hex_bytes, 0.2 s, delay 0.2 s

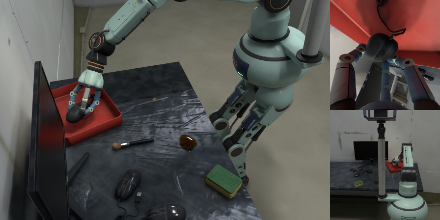R -320 717 796, -31 72 -63, 90 0 -44, 36, tips 0 -56 152, 7 10 147, -7 7 146. Camera 1544, -1 67 74, 100 2 0

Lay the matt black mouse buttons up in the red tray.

86082C89A800800800DA1800800800800800800800800800
